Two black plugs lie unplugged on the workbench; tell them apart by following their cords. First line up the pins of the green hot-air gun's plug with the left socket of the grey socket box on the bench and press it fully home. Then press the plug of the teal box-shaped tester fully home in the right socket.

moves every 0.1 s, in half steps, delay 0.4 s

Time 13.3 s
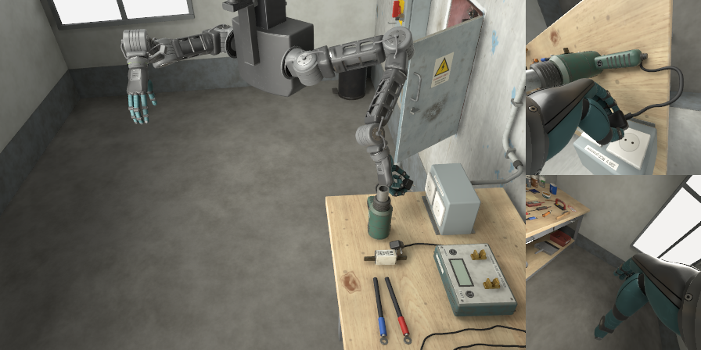C541 R386680550505600495494495400096t515488623i521606624m504606625r487607622e376678654 L593759532584554507534437570030t515477624i525432625m506431625r489457556e598669611

L501502506469490478500
L502506502467490480500e498524470
L506508501466488482500
L510512499466486484500
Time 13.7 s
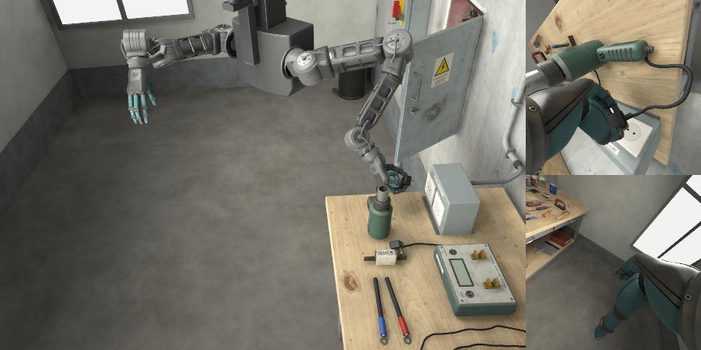C541 R386680550505600495494495400096t515488623i521606624m504606625r487607622e376678655 L593758533592538504518447583030t515477624i525432625m506431625r489457556e597670608

L512516497466486486500
L515520494466486488500
L519524494467484490500
L521526491471486491500
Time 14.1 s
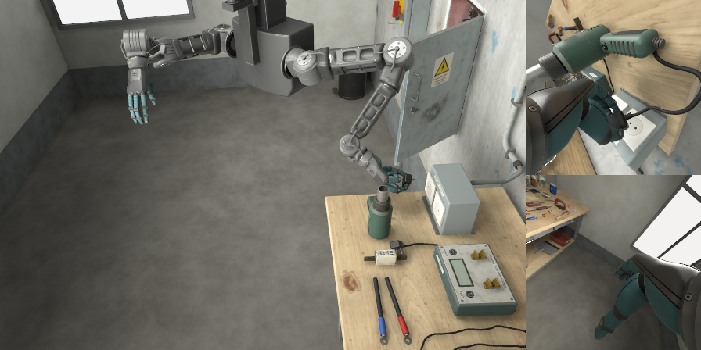C541 R386680550505600495494495400096t515488623i521606624m504606625r487607622e376677655 L594758534596526505505466594030t516477624i525432625m506431625r489456556e597674602

L523526491475488495500
L527524493481490496500
L524516495
L514508496496498498500
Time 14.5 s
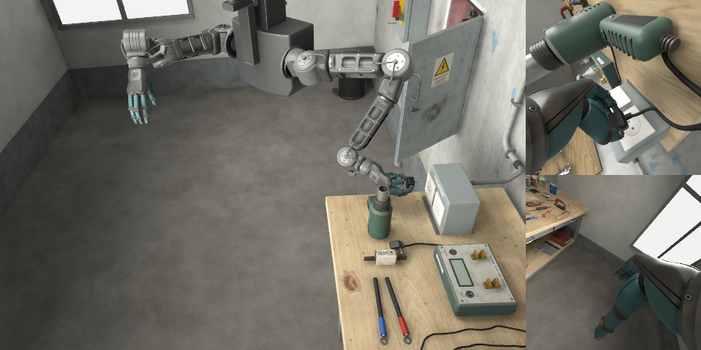C541 R386680550505600495494495400096t515488623i521606624m504606625r487607622e376678655 L597762533597520510493489599030t516477624i525432625m507431625r489456556e595680593

Lt506460484i496522492
hold
hold
L500500500
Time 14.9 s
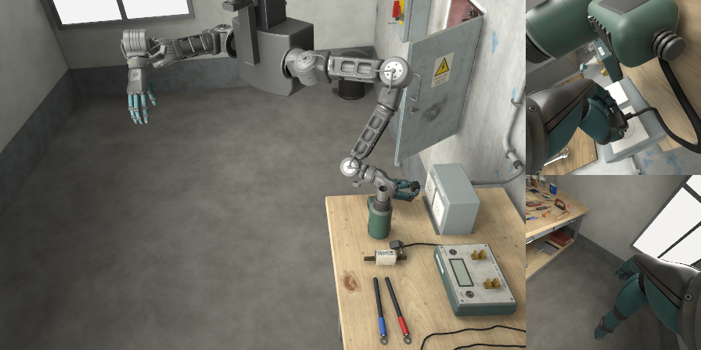C541 R386680550505600495494495400096t515488623i521606624m504606625r487607622e376678655 L602766532597519513487499599030t516477624i525432625m507431625r489456556e593684588

L502502500500498500500
L506502497502494500500
L510502497502494500500
L510502497
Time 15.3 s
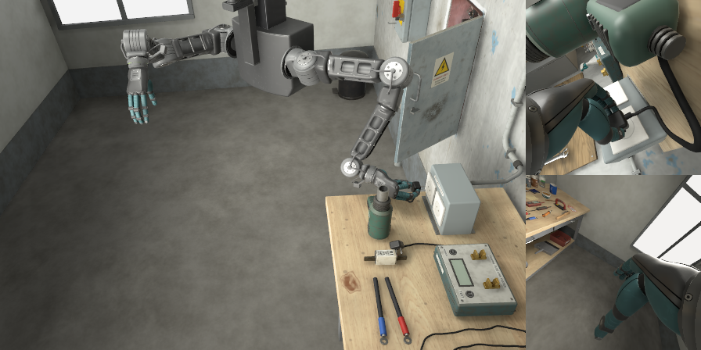C541 R386680550505600495494495400096t515488623i521606624m504606625r487607622e376678655 L602766532597519513487500599030t517477624i523432625m506432625r489456556e592684587

L512502499500498500500
L512502501
L512500501
L512500501
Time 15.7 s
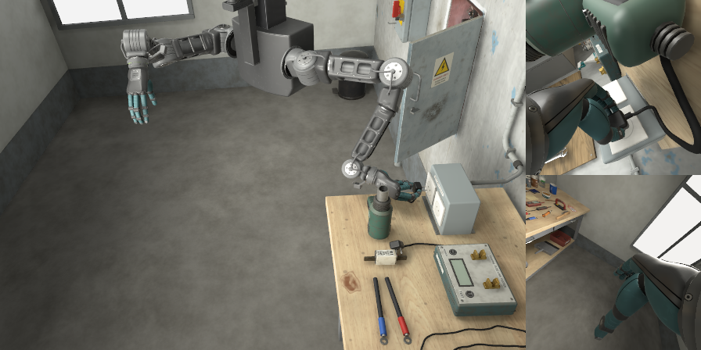C541 R386680550505600495494495400096t515488623i521606624m504606625r487607622e376678655 L603767531597519516484499599030t517477624i523432625m506432625r489456556e592684587

L512500499
L512500499
L510500501
L506500501t504460484
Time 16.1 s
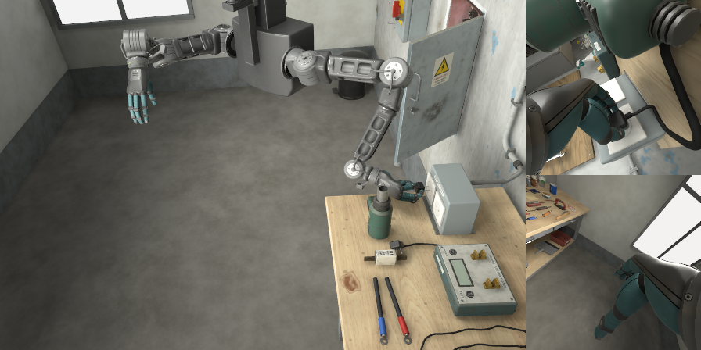C541 R386680550505600495494495400096t515488623i521606624m504606625r487607622e376678655 L606767531597519517483499599030t517477624i523432625m506432625r489456556e592684587

hold
hold
L506498501t504456480i498523492m499522490
L512498501t505453478i497525491m499523490
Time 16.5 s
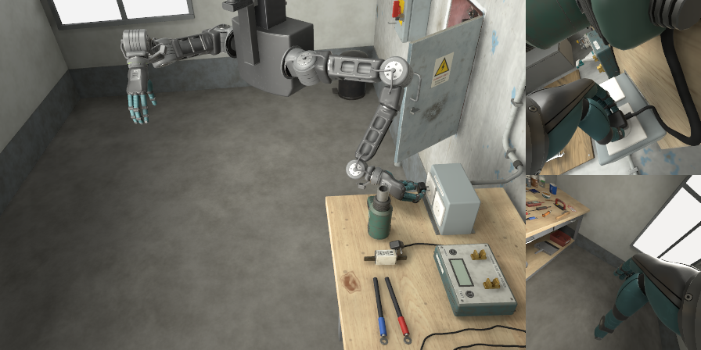C541 R386680550505600495494495400096t515488623i521606624m504606625r487607622e376678655 L607767531597519517483498599030t517477624i523432625m506432625r489456556e593683588

L516500500t505452477m499524489
L520500502
L526498501
L530498500i498525490
L526498501
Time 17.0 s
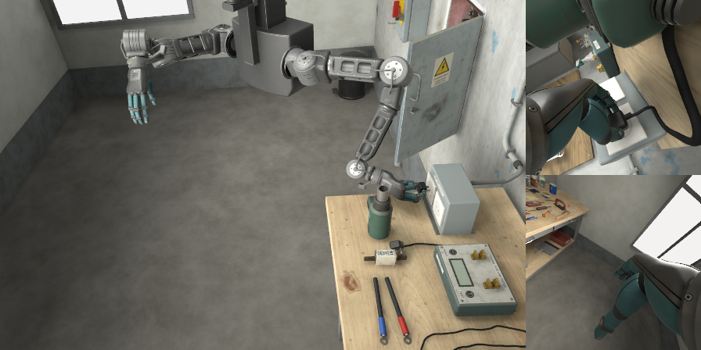C541 R386680550505600495494495400096t515488623i521606624m504606625r487607622e376678655 L607767531597519516484498599030t516477624i524432625m506432625r489456556e593683588

L528498501
L534498502
L539498503
L541496503
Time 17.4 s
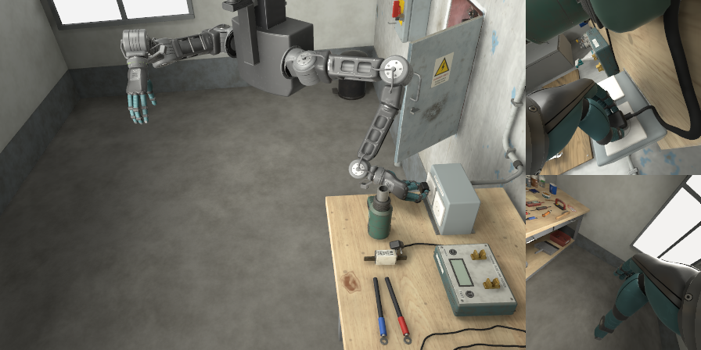C541 R386680550505600495494495400096t515488623i521606624m504606625r487607622e376678655 L609768531597519516484499599030t516477624i523433625m507432625r489456556e593683589

L543496505
L545496505
L547494506
L543494507
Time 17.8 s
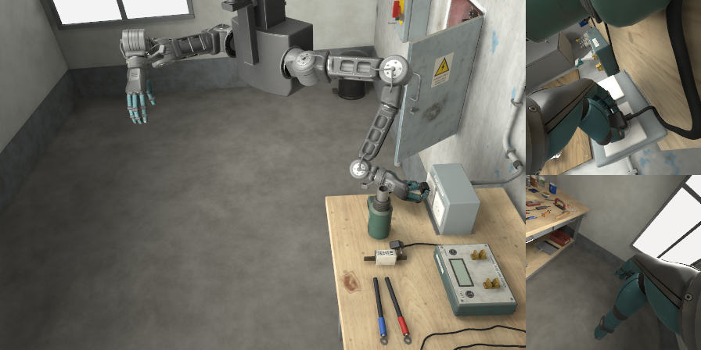C541 R385679550504600495494495400096t515488623i521606624m504606625r487607622e376678655 L610768531597520516484499599030t516479624i524435624m507434624r489456556e593682589

L547494506
L549494506
L551494508
L551494508t506449476i496520493m498519492
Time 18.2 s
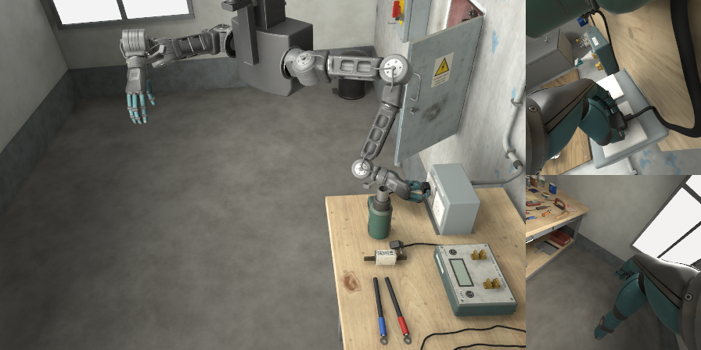C541 R385679550504600495494495400096t515488623i521606624m504606625r487607622e376678655 L611768531597520516484499599030t516480624i524436624m507435623r489456556e593682590

L553494508499496494500
L554492510
hold
hold
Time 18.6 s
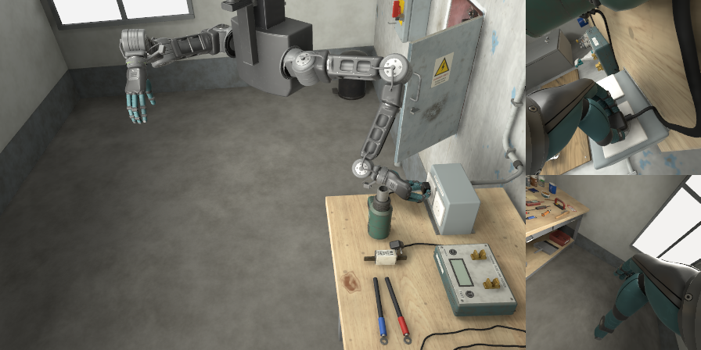C541 R385679550504600495494495400096t515488623i521606624m504606625r487607622e376678655 L612768530597521515485499599029t515481625i524437623m507436622r489456556e594681590

L552492510
L547492508
L541492509
L535492510
L531492508
L525492509
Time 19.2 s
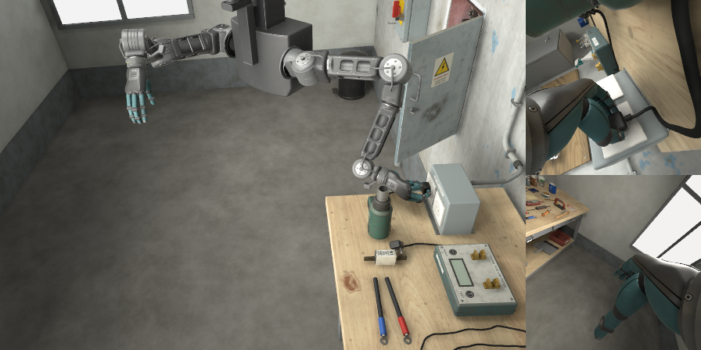C541 R385679550504600495494495400096t515488623i521606624m504606625r487607622e376678655 L612768530597521515485499599029t515481624i523437623m506436622r489456556e594681590

L521494508
L515494508
L511494507
L505496505
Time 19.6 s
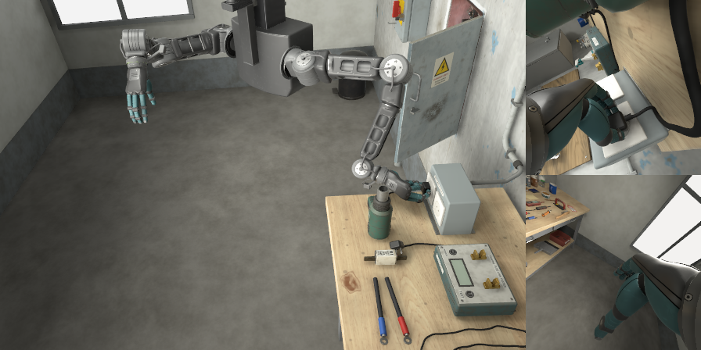C541 R385679550504600495494495400096t515488623i521606624m504606625r487607622e376678654 L612768531597520515485499599030t515480624i523436624m506435623r489456556e594682590

L501496506
L495498505500498498500
L493500505
Li497524491m499522490
